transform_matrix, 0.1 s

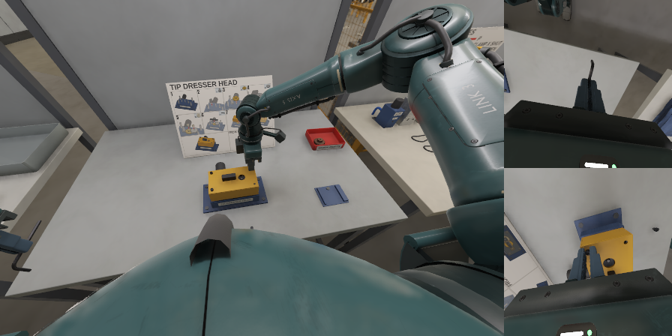R 478 -75 962, 0 0 -100, -100 2 0, 9. L 276 422 1048, 0 0 -100, -1 100 0, 4. Base. Head -10 50. Camera 105 -13 1399, 63 -11 -77, -17 -99 0
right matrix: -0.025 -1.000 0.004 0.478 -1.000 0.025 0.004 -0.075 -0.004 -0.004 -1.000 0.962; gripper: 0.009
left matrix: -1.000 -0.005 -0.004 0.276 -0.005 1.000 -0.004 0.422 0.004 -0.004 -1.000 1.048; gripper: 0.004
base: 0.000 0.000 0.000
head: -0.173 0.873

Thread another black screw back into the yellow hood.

right matrix: -0.238 -0.971 -0.003 0.478 -0.971 0.238 0.005 -0.075 -0.004 0.004 -1.000 0.961; gripper: 0.000
left matrix: -1.000 -0.005 -0.004 0.277 -0.005 1.000 -0.004 0.423 0.004 -0.004 -1.000 1.048; gripper: 0.000
head: -0.175 0.872
